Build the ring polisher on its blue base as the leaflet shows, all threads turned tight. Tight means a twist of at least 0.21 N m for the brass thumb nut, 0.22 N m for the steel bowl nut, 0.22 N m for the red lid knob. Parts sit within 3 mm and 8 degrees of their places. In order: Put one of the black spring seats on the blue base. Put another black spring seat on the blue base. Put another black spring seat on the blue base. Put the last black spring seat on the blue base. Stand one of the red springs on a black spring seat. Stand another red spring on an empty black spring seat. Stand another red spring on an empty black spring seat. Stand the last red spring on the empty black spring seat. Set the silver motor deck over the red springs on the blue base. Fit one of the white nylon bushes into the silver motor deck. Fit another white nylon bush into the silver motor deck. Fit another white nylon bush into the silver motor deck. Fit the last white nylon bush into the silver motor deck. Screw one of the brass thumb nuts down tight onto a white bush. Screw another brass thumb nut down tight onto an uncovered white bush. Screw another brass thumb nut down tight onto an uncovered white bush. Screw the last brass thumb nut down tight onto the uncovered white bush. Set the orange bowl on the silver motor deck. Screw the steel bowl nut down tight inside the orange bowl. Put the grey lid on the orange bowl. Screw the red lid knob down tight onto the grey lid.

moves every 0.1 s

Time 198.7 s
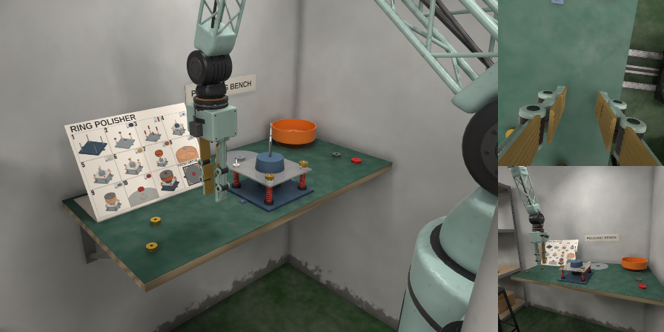C523 R471626503501600500568499427045e506435464

R471511478500482501500
R471511477499482501500
R471512478499483501500
R471512479499483501500
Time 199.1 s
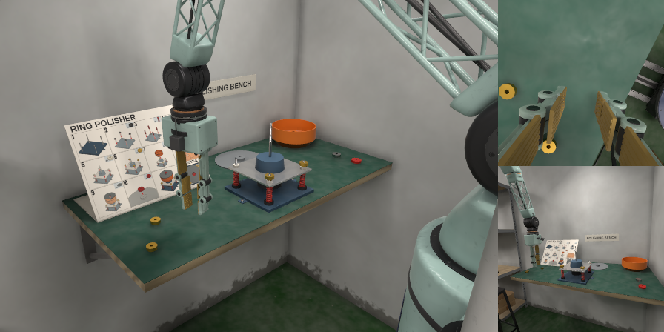C523 R458631493501600500586499448045e495440459

R471511478500482501500
R471512478500482501500
R471512478499482502500
R472512479499483502500
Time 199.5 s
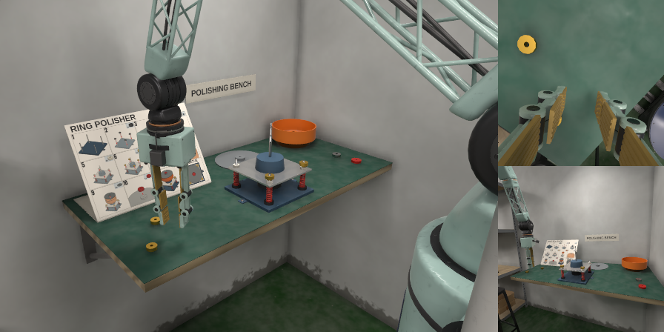C523 R445636484501600500597499474044e485445453

R472512479499483501500
R474512480500484501500
R480509485500488501500
R488505490500492501500
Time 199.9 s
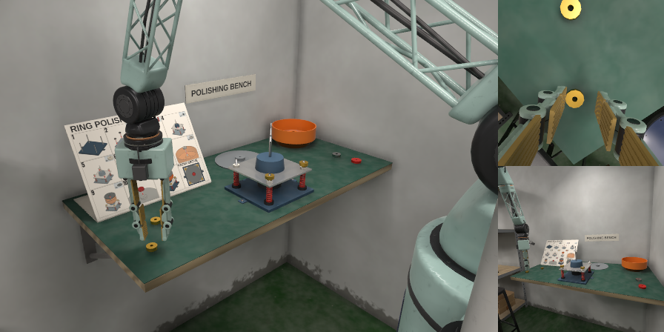C523 R434641475501600500600499497045e477450447

R494502496
R498501499499499501500
R500500500
hold
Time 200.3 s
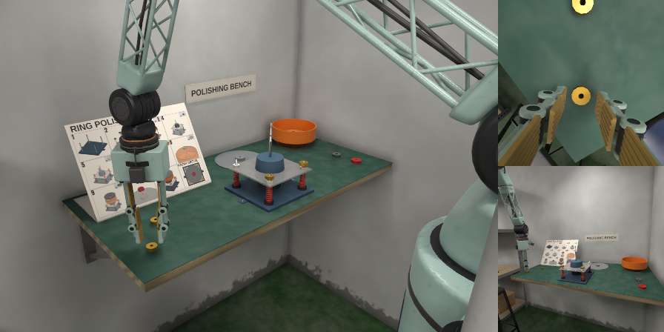C523 R433642474501600500600499501045e476451446

R500500500
R500503500
R500508500500501501500
R500513500
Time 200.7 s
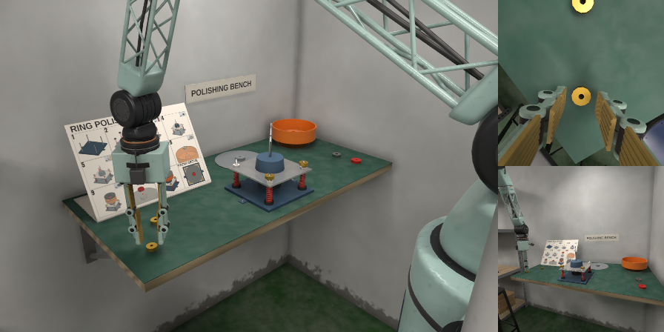C523 R433643474500600500600500500045e475452447

R501516500
R500514500
R500509500
R500503500
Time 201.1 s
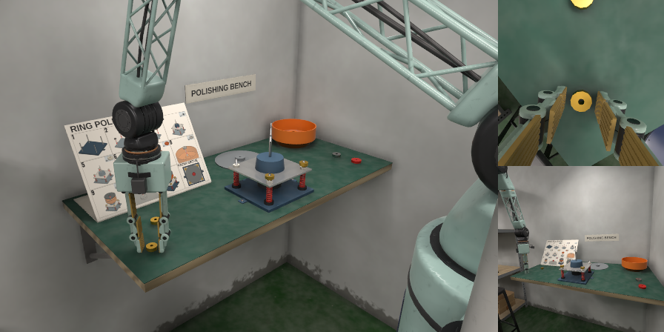C523 R433649474500600500600500500045e473456449

R500501500
hold
R500500500500500500472
hold
hold
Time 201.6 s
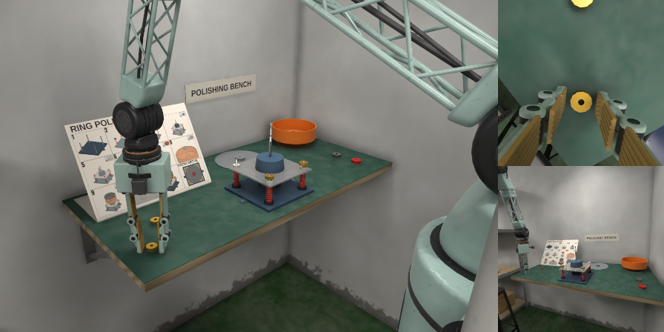C523 R433649474500600500600500500042e473456449

hold
hold
hold
hold
hold
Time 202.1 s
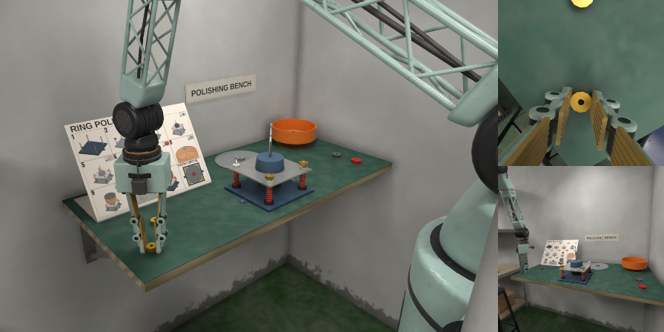C523 R433649474500600500600500500029e473456449

R503498505500497500500
R507495512500493500500
R513491521500489500500
R517487529500486500500
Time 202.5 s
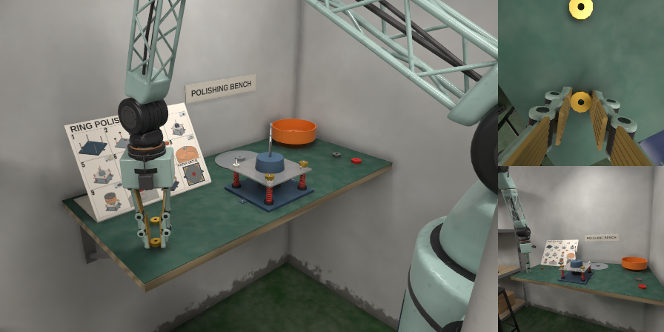C523 R436647479500600500599500510029e476455452

R519485534500483500500
R520485535500482499500
R521486535501482499500
R521485535501482499500
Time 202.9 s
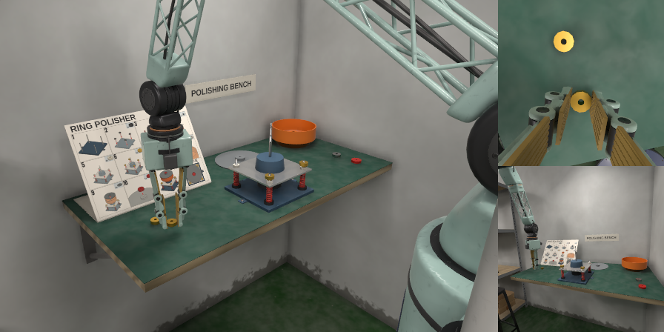C523 R445641494499600499593501537029e486451461

R521485535501482499500
R521486535501482499500
R521487535501482499500
R521486536501482500500
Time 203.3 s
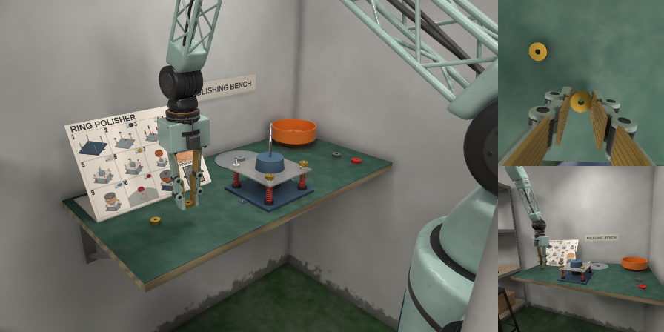C523 R454634510500600499579501561029e496447468

R521486535501482500500
R521486535501481500500
R520486536501482499500
R521486536501482499500
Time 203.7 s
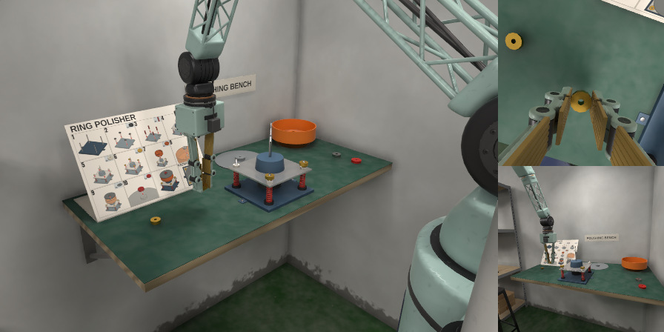C523 R464628525499600499559501581029e506445475

R521487535501482499500
R521487535501482499500
R521488536501482500500
R521488536501482500500
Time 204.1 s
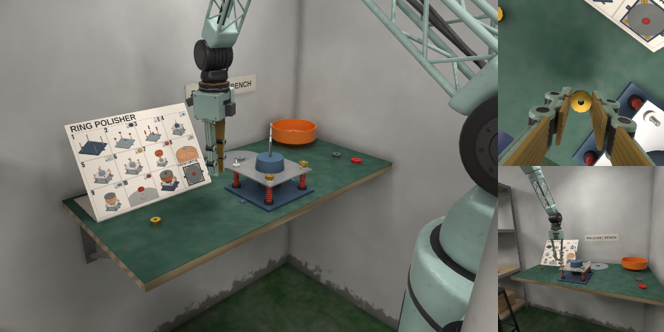C523 R473622541500600499533501594029e515445481

R521488536501482500500
R521489535501482499500
R521491535501482499500
R519494533501484500500
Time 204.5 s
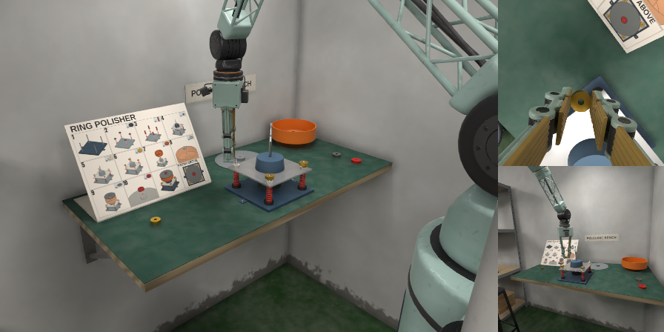C523 R483617557500600499506501600029e523447488

R514498524501488500500
R509502514502493500500
R503503506502497499500
hold
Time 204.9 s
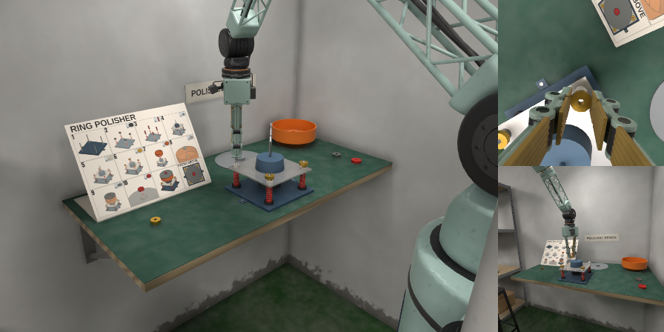C523 R487617564500600499493501600029e526449491

hold
R500499499
hold
hold
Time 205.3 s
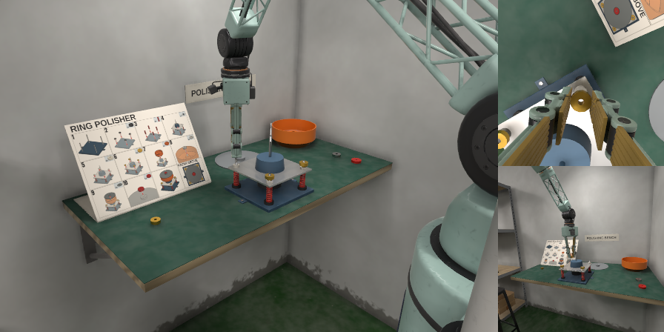C523 R487617564500600500493500600029e526448491

R500504500
R500508500
R500509500
R500508500
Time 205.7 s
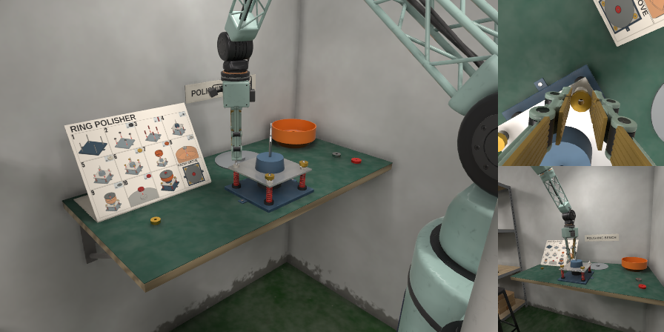C523 R487620564501600500493500600029e525450492

R500508500
R500509501
R500508500
R500506500500501501500
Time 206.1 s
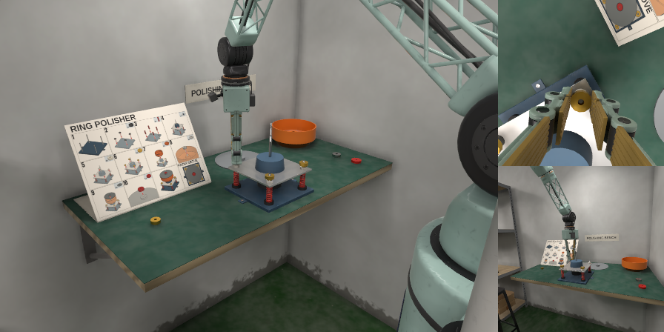C523 R487624564501600500493500600029e525453494

R500503500501507501500
R500501500500516500500
R500501500500527500500
R500501500500535500500
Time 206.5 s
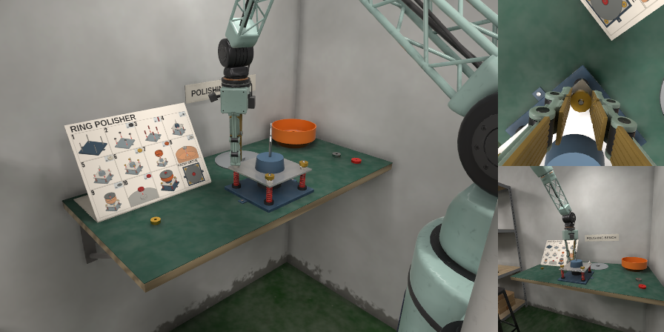C523 R487624564500600500517500598029e525453494

R500501500500539500500
R500501500500539500500
R500501500500539500500
R500501500500539500500
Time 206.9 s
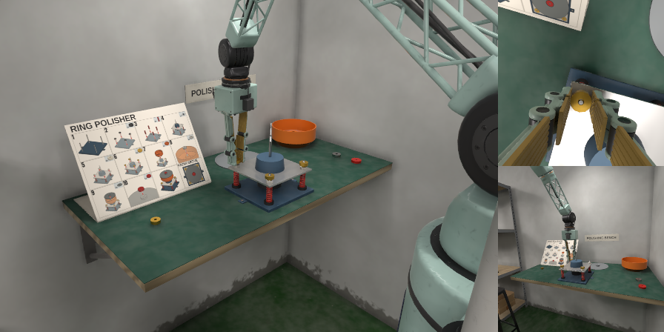C523 R487624564500600500570500571028e525453494

R500501500500539500500
R500501500500539500500
R500501500500539500500
R500501500500539500500
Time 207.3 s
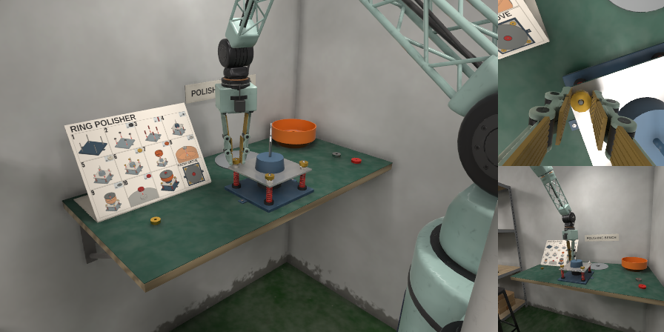C523 R487624564500600500598500519028e525453494

R500501501500539500500
R500501500500539500500
R500501500500539500500
R500501500500539500500
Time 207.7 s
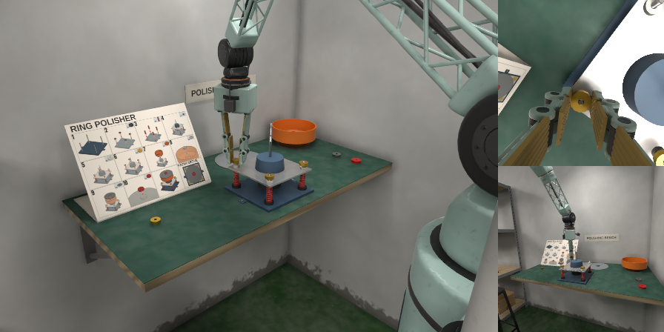C523 R487624564500600500592500460028e525453494

R500501501500539500500
R500501500500539500500
R500501500500539500500
R501501500500539500500
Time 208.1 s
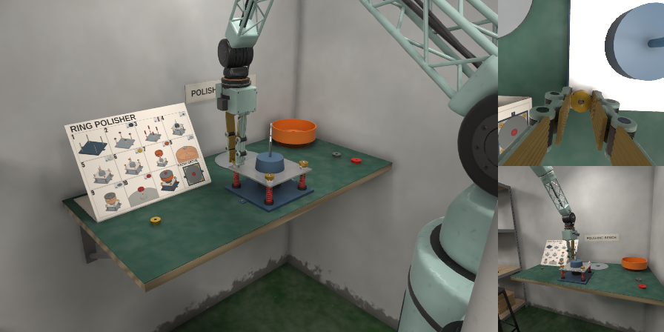C523 R487624564500600500552500415028e524453494

R501501500500539500500
R501501500500539500500
R500501500500540500500
R500501500500539500500
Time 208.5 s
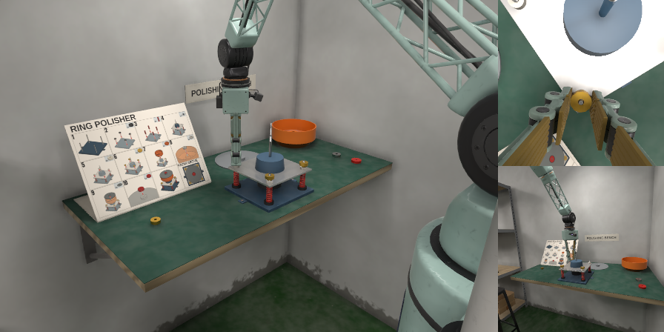C523 R487624564500600500494500400028e524453494

R500501500500539500500
R501501500500539500511
R501501500500534500500
R501501500500527500500
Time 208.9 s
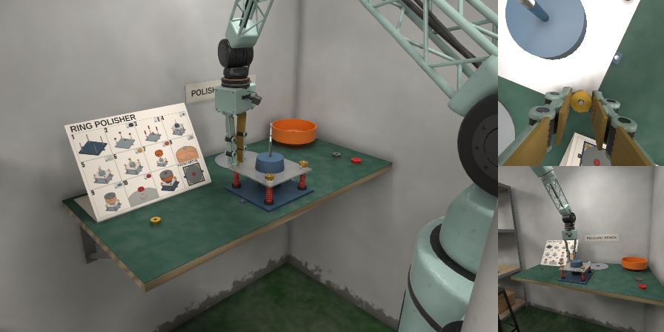C523 R487625564500600500441500419030e525453494

R500500500500511500500
R499498500500492500500
R499498500500476500500
R500499500500466500500
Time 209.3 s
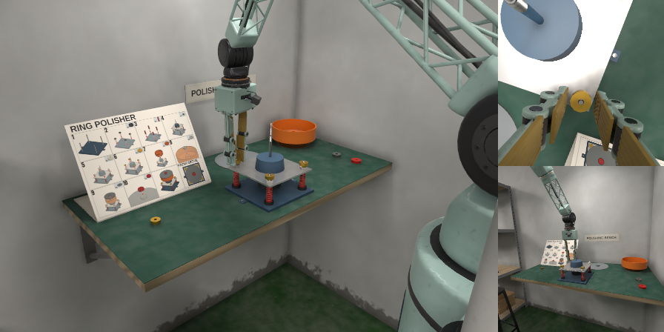C523 R487624564500600500446500416040e525453494

R500499500500461500500
R500500500500460500500
R500500500500461500500
R500500500500461500500
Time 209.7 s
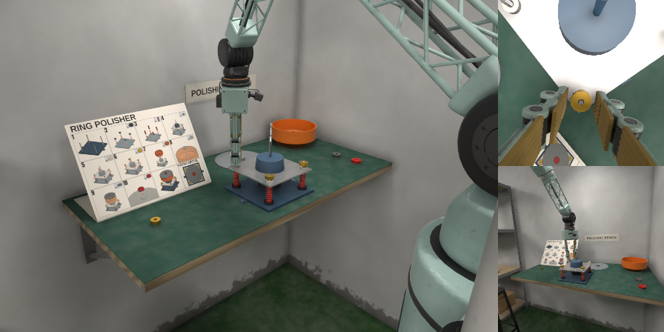C523 R487624564500600500503500400040e525453494

R500500500500460500500
R500500500500460500500
R500500500500460500500
R500500500500461500500
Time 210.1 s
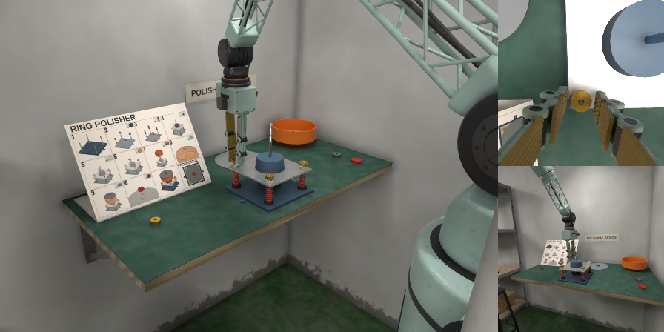C523 R487624564500600500561500421040e525453494

R500500500500461500500
R500500500500461500500
R500500500500460500500
R500500500500460500500
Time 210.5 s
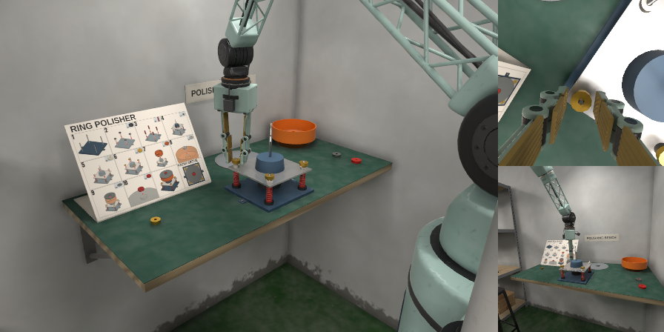C523 R487624564500600500595500470040e525452494

R500500500500461500500
R500500500500461500500
R500500500500460500500
R500500500500461500500
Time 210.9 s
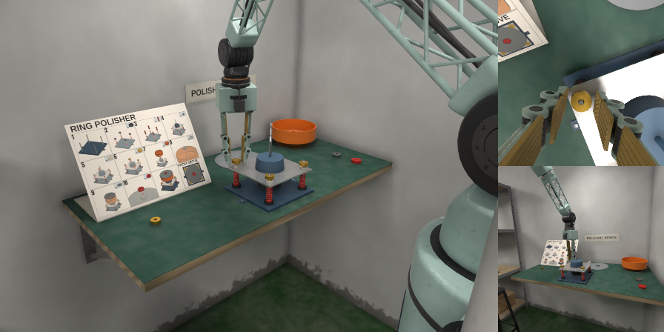C523 R487624564500600500595500530040e525452494

R500500500500461500500
R500500500500460500500
R500500500500460500500
R500500500500460500500
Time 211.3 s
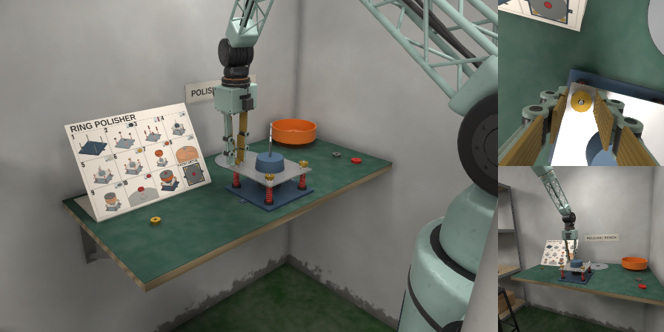C523 R487624564500600500561500580040e525453494

R500500500500461500500
R500500500500461500500
R501500500500460500500
R500500500500460500500
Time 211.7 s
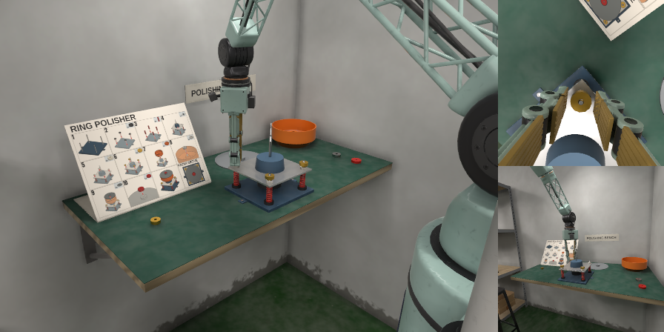C523 R487624564500600500504500600040e525453494

R500500500500460500500
R500500500500461500500
R500500500500461500500
R500500500500460500500
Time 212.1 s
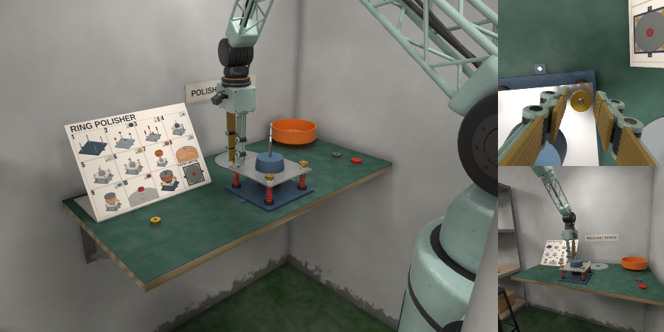C523 R487624564500600500446500584040e525453494

R500500500500460500500
R500500500500460500500
R500500500500461500500
R500500500500462500500
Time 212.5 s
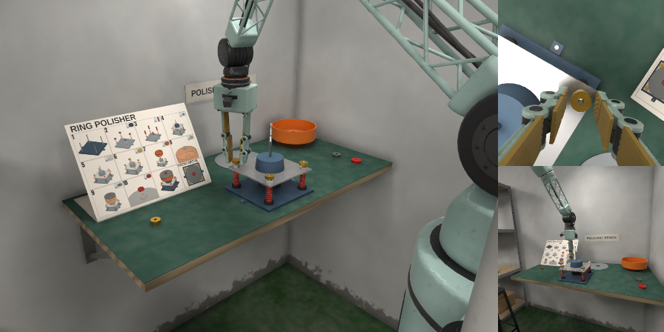C523 R487624564500600500407500537040e525453494

R500500500500467500500
R500500500500475500500
R500500500500486500500
hold
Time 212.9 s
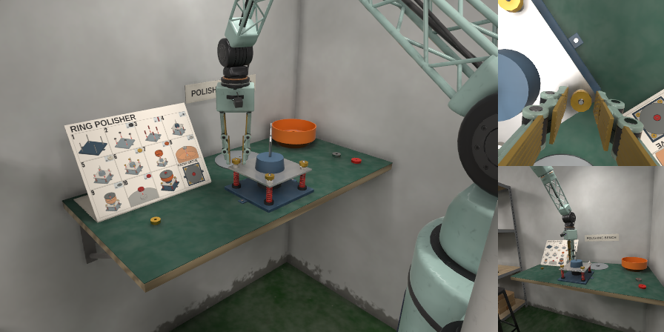C523 R487624564500600500400500499040e524453494

hold
R500500500500500500481
hold
hold
hold
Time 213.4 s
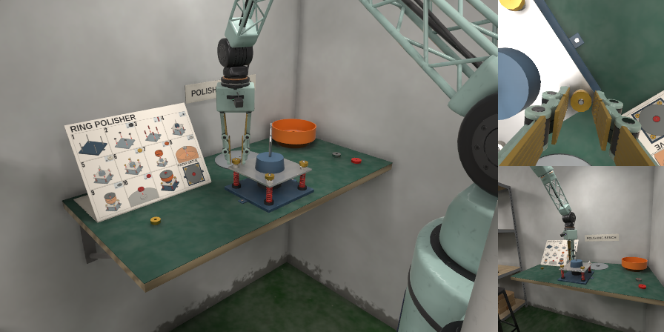C523 R487624564500600500400500499030e524453494

hold
hold
hold
hold
R500500500500508500500
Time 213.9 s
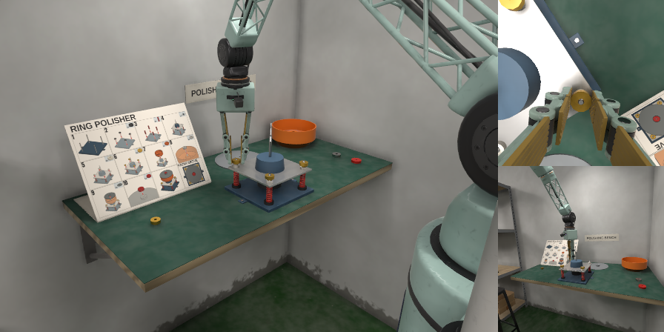C523 R487624564500600500400500500029e524453494

R500500500500518500500
R500500500500528500500
R500500500500536500500
R500500500500539500500
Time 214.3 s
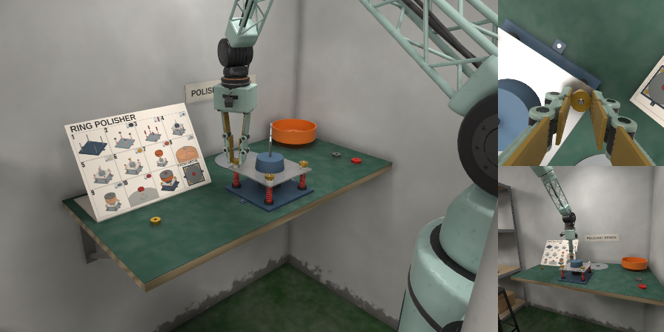C523 R487624564500600500411500545029e525453494

R500500500500539500500
R500500500500540500500
R500500500500540500500
R500500500500540500500
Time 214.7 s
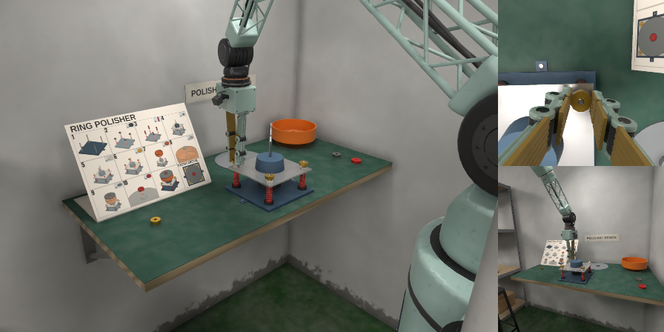C523 R487624564500600500453500588029e525453494

R500500500500539500500
R500500500500539500500
R500500500500540500500
R500500500500540500500
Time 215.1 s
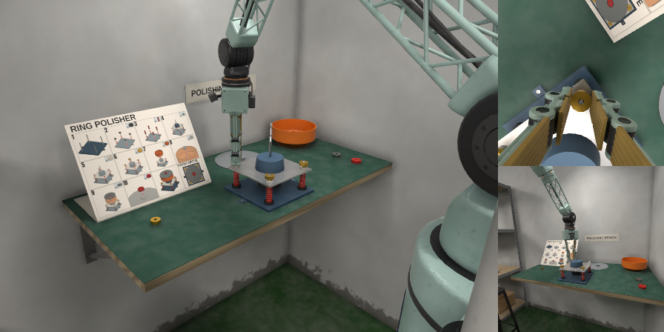C523 R487624564500600500512500599029e525453494

R500500500500539500500
R500500500500539500500
R500500500500540500500
R500500500500540499500
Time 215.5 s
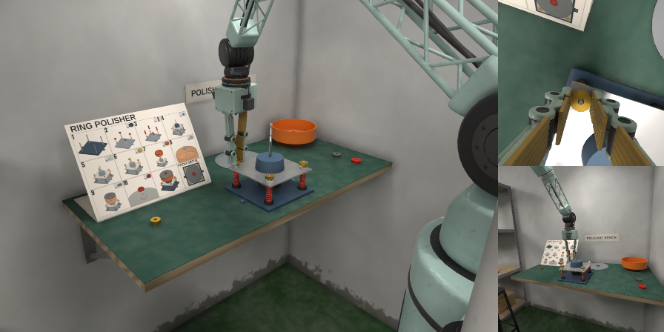C523 R487624564500600500567500574029e525453494

R500500500500540499500
R500500500500540500500
R500500500501539500500
R500500500501539500500
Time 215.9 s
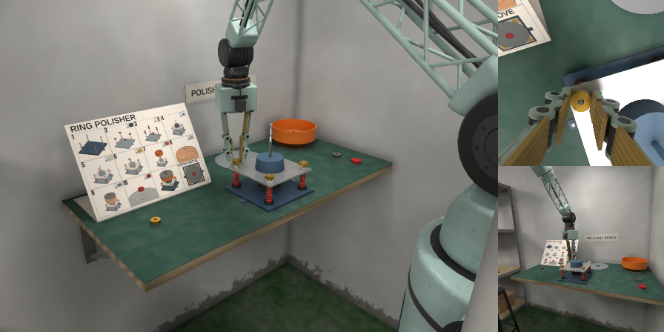C523 R487624564500600500597500522029e525453494

R500500500500540500500
R500500500500540500500
R500500500500540500500
R500500500500539500500
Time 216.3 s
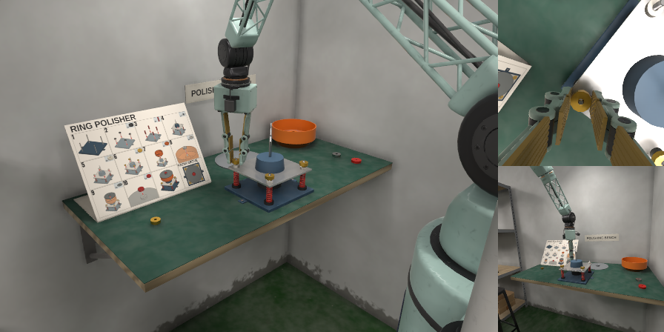C523 R487624564500600500592500462029e525453494

R500500500500539500500
R500500500500540500500
R500500500500540500500
R500500500500539500500
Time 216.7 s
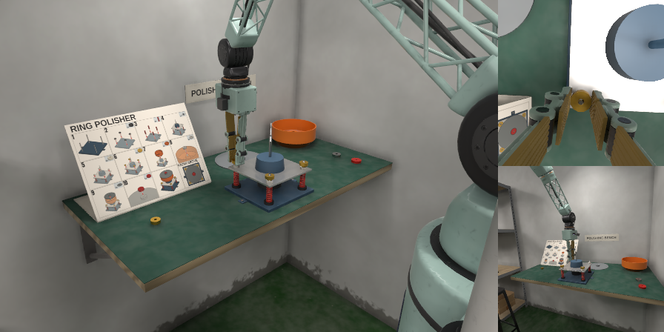C523 R487624564500600500553500416029e525453494

R500500500500539500500
R500500500500540500500
R500500500500540500500
R500500500500539500500
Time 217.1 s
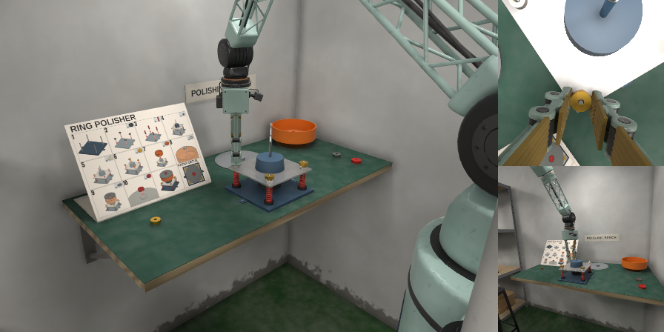C523 R487624564500600500495500400029e524453494

R500500500500540500500
R500500500500540500500
R500500500500537500510
R500500500500531500500
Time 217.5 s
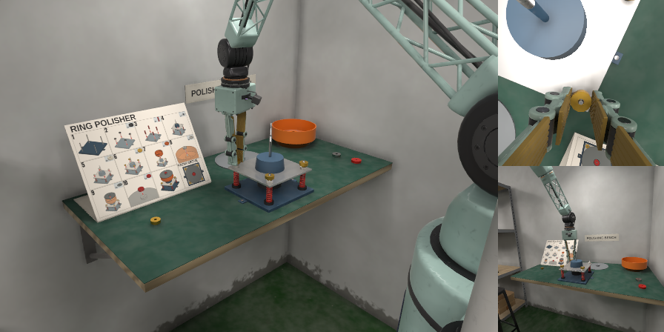C523 R487624564500600500441500419030e524453494

R500500500500520500500
R500500500500501500500
R500500500500484500500
R500500500500471500500
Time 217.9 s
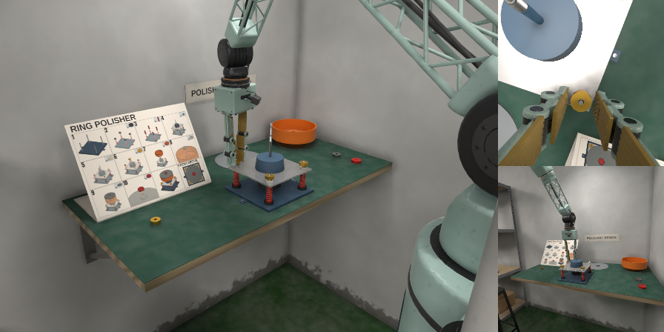C523 R487624564500600500446500416039e524453494

R500500500500463500500
R500500500500460500500
R500500500500460500500
R500500500500460500500
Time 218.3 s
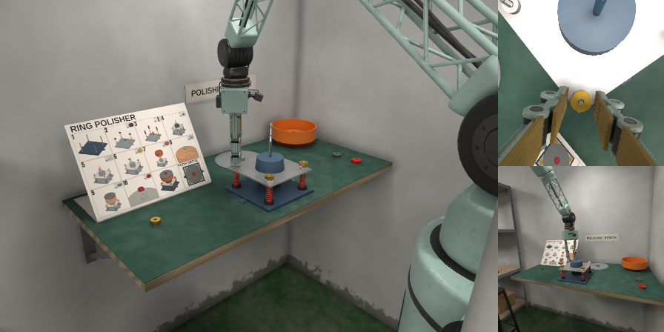C523 R487624564500600500503500400039e524453494

R500500500500460500500
R500500500500460500500
R500500500500461500500
R500500500500460500500
